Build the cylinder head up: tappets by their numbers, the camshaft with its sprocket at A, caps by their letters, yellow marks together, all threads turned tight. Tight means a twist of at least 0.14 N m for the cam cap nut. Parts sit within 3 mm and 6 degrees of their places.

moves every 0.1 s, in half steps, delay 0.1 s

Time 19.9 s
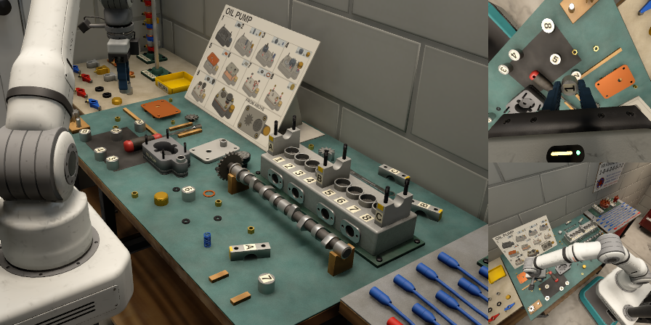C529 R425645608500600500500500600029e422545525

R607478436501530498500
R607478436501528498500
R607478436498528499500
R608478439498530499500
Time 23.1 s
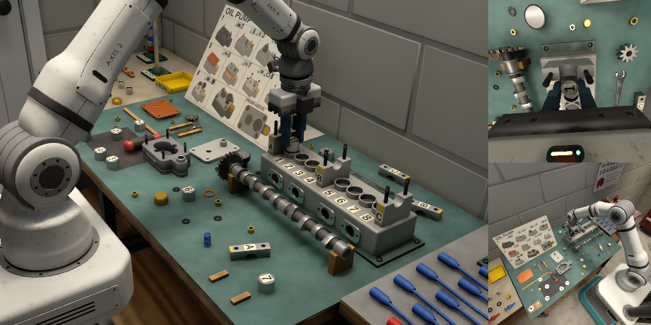C529 R527655551500600500582500558029e470543500

R500516500
R500516500499500502500
R500510500
hold
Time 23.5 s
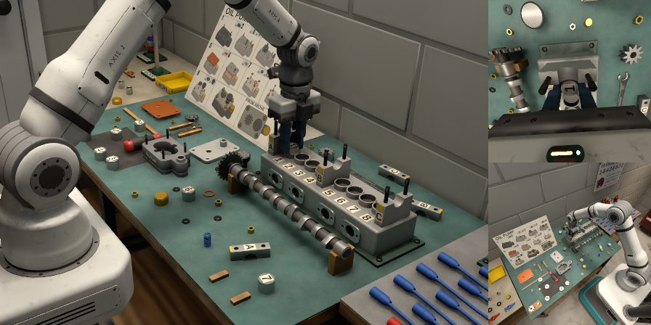C529 R527659551500600500582500558029e472545501

hold
R500500500500500500512
hold
hold
hold
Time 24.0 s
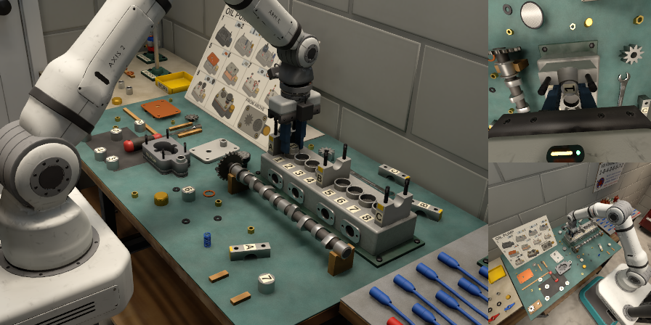C529 R527659551500600500582500558033e472545501

hold
hold
R500490500
R500476500
R497450501
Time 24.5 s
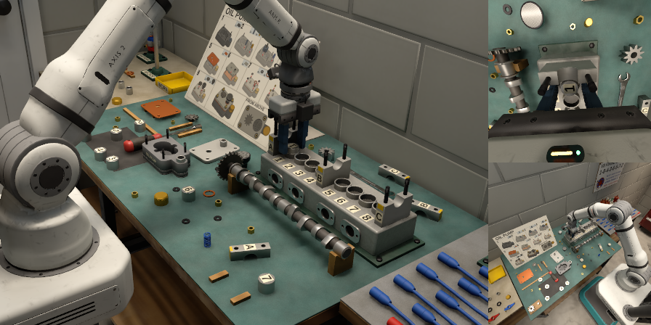C529 R527658551500600500582501558041e472545501

R494426504500496500500
R484410510500490500500
R473406518500484500500
R455416531500474500500
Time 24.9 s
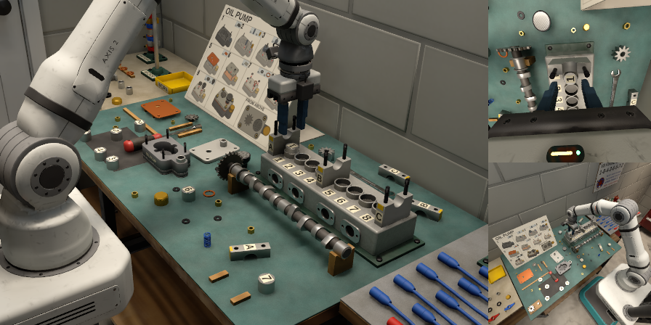C529 R526645552500600500580500560041e467539497

R432434544500462500500
R413462556499450502500
R403490562499442502500
R398514567500440500503
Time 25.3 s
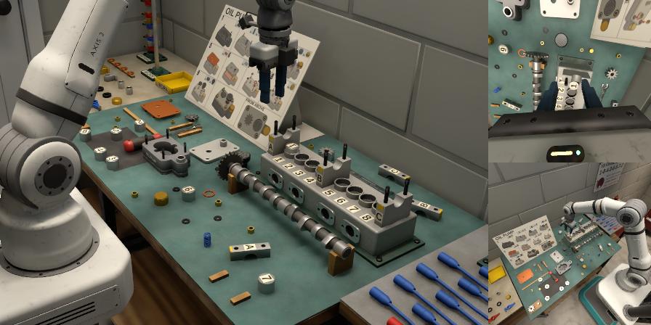C529 R512631561500600500562500579041e457534497

R396526570500440500500
R395530570499438502500
R395532570501438503500
R395534568502438501500
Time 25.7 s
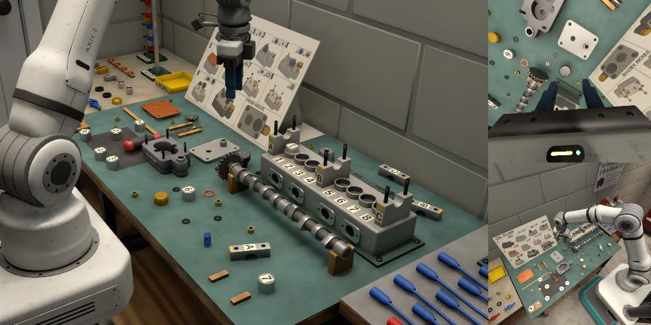C529 R491635575500600499522501597044e449534504

R395532570502438501500
R395532570500438500500
R396532570499440502500
R395532570501440503500
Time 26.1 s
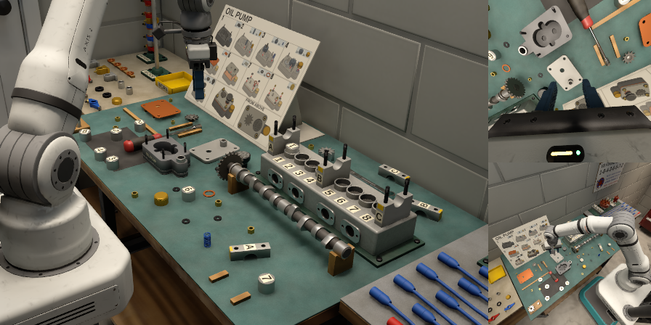C529 R469642589500600500478501597044e441538513

R395532570502438501500
R395532570502438501500
R395534570500438500500
R407542562500446500500
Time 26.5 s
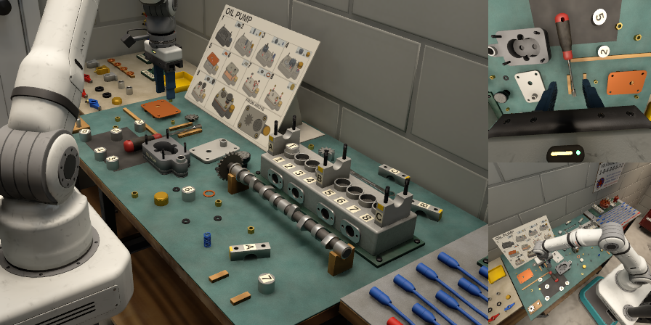C529 R447649603500600500438500578044e432545523

R425558549502456501500
R452562532501472503500
R477554513499486502500
R494534504
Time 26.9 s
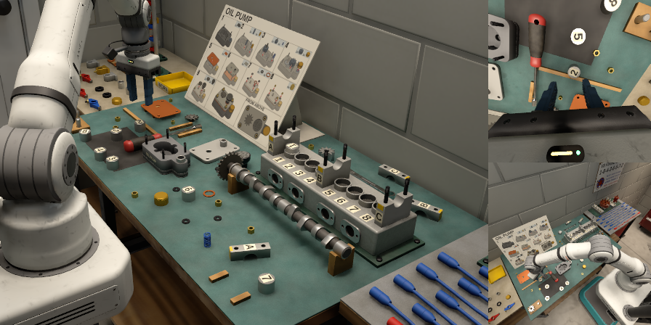C529 R430660614500600500416500554044e425555533

R500514500
hold
hold
hold
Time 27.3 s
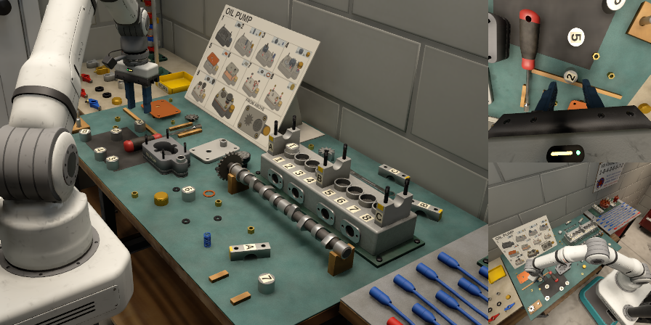C529 R430664614500600499415500553044e425557535

hold
hold
R501498498
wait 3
R497512501
R497528501
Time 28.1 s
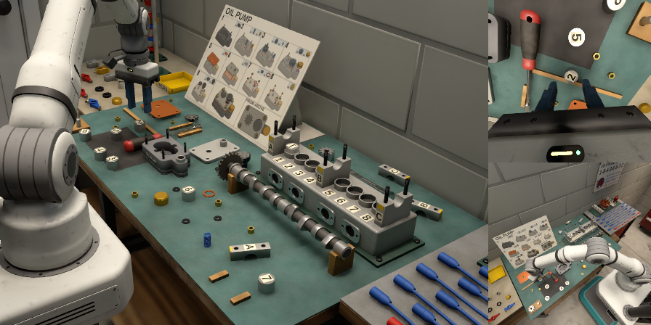C529 R430664614500600499415500553044e425557535

R496542500
R496546500
R498538499
R500526500503500499476
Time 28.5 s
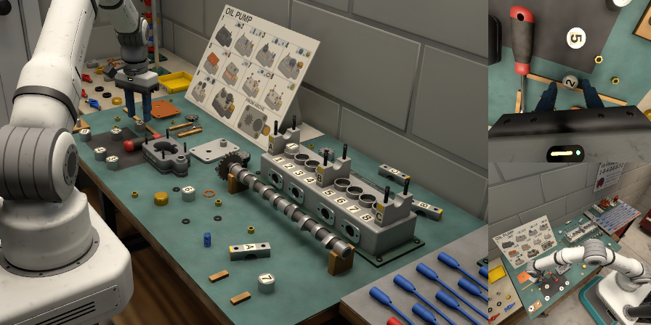C529 R429671614500600499415500553044e425561537

R500514500
hold
hold
hold
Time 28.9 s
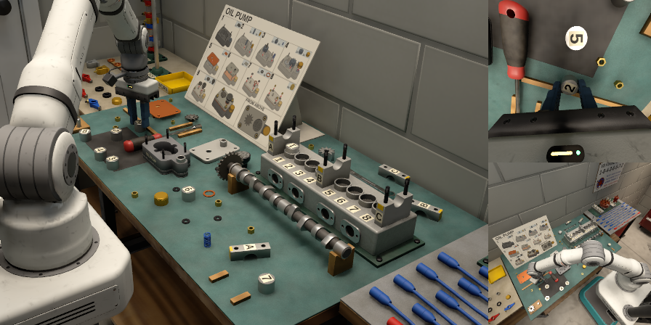C529 R429675614500600500415500553029e425562538

hold
R500496500
R500482500
R501464498
R505438494500498500500
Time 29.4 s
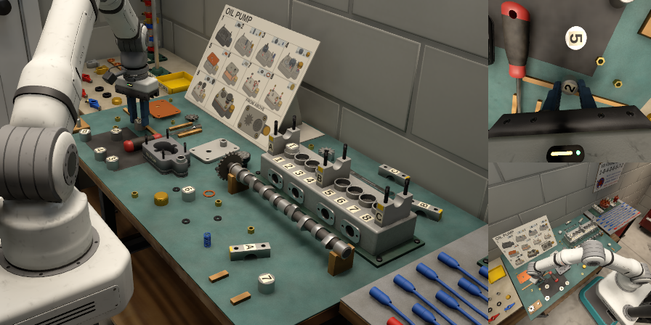C529 R429673614500600500415500553029e425561538

R514418489500496500500
R531406480500490500500
R546410467500484500500
R567426453497478501500
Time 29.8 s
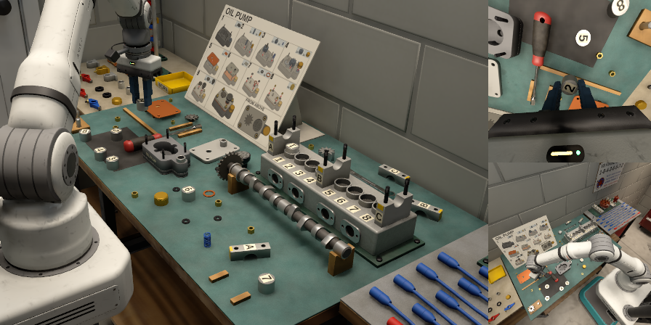C529 R433656611500600501413500549029e426553531

R584444442497474501500
R595462434498470499500
R600472428500466500500
R604478425500466500500
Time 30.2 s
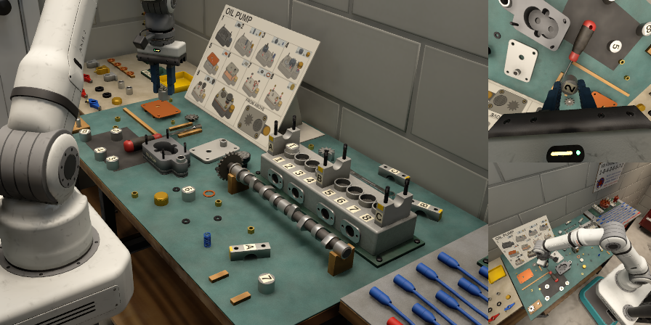C529 R451645599500600500405500530029e433542521

R605478426500466500500
R605478428498466499500
R605478428498466499500
R605480428500466500500
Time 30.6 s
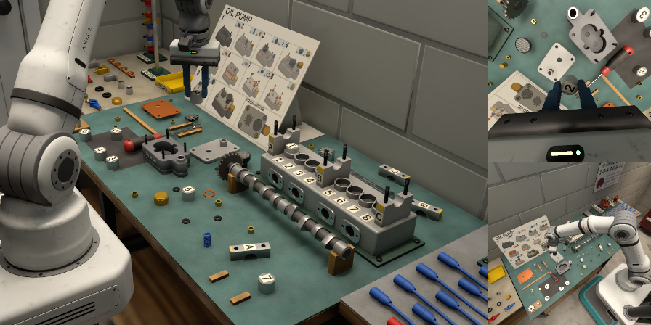C529 R473641584500600500400500506029e441536510

R605478428501466498500
R603478427501466498500
R603478427498466499500
R605478428498464499500
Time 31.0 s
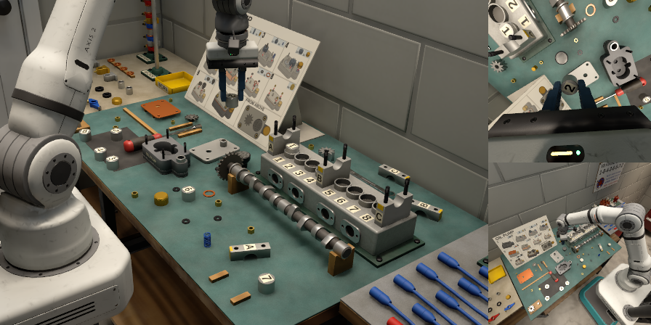C529 R495637569500600501402500482029e449533501

R606478429500464500500
R603480427500466500500
R602486429500468500500
R592508435499470497500
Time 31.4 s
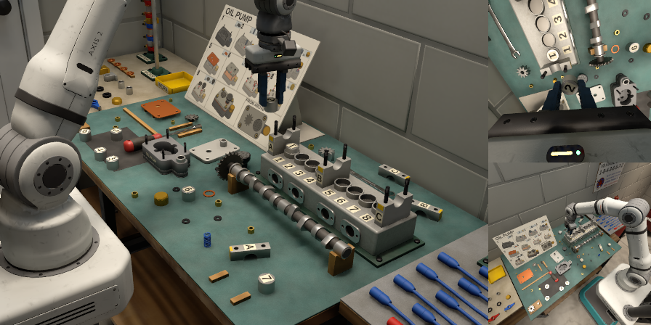C529 R517632554499600501409500458029e458533494

R579534446499474497500
R552560464500482500500
R531572480500490500500
R512564490
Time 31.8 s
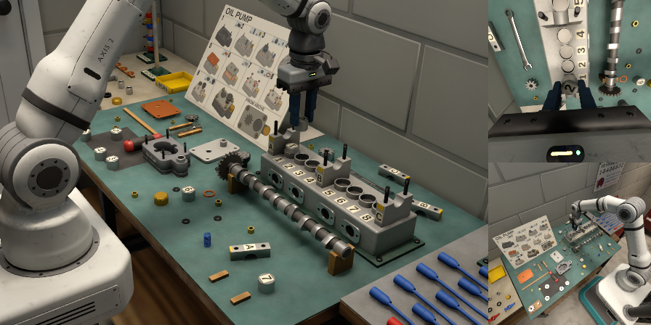C529 R531641544499600501417500444029e467537492

R502546496
R498522499
hold
hold
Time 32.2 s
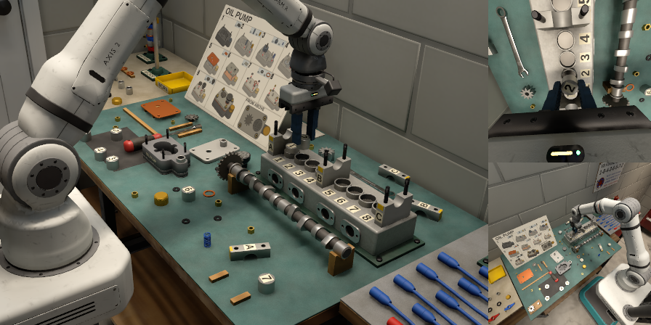C529 R532649544500600501418500443029e471540494

hold
hold
R502512501
R502524501
R502530501
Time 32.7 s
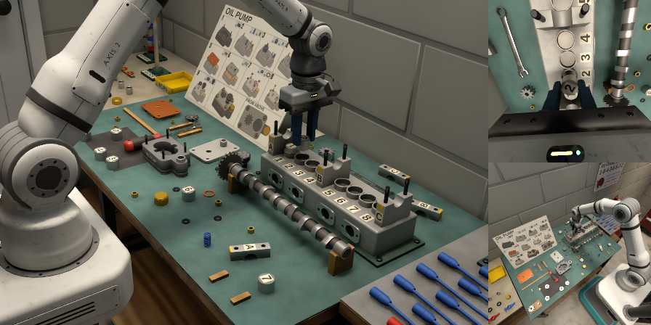C529 R532651544500600501418501443029e471540494

R500526500503500499500
R498522499
R498520499
R500518500
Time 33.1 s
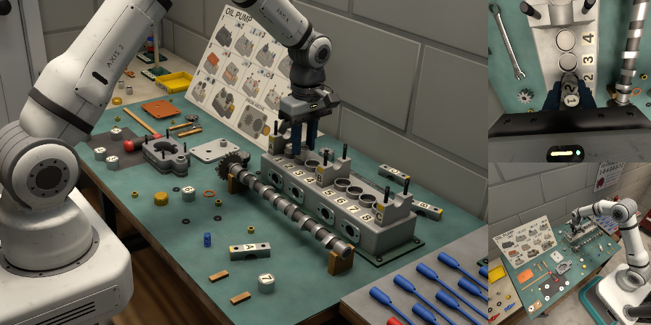C529 R533656544500600502418501443029e473542496

R500514500
R500508500
hold
hold
R500502500500500500512
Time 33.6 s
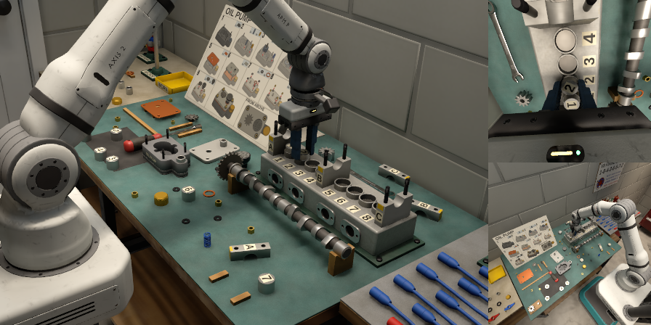C529 R532658544500600502418501443029e474544496

hold
hold
hold
hold
hold
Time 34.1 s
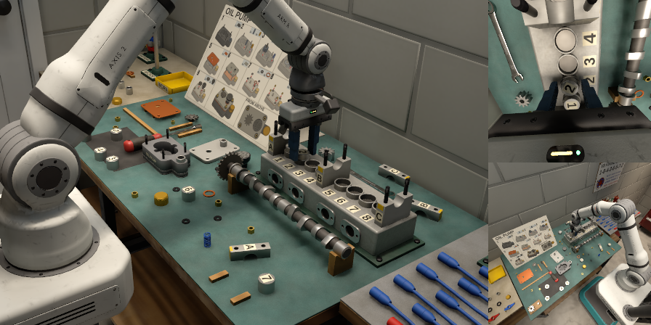C529 R533659544500600502418501443041e474544497

R500490500
R500474500
R496450500
R487426503
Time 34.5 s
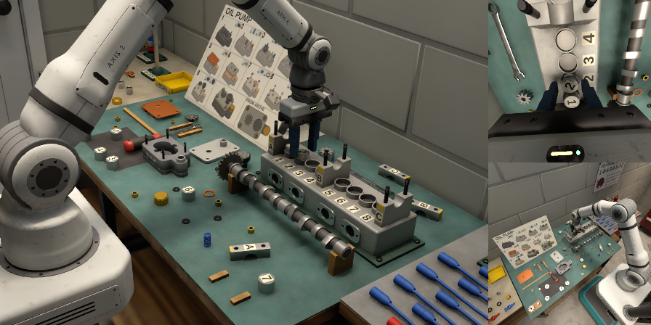C529 R532655544500600502418501443041e473543496

R466414505500498500500
R441420510
R413444516497498501503
R391476520497498501500
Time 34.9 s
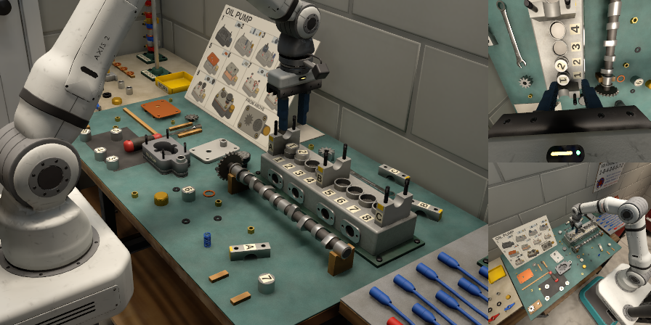C529 R524639545501600502418502443041e464535492

R379502521
R375516521500496500500
R374522523
R374524523
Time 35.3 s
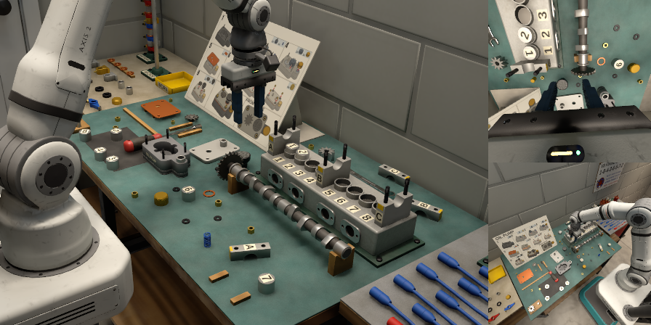C529 R499640550501600501419501441044e451528490

R374522523499498502500
R375522521499496502500
R374522523
R374524523502496501500
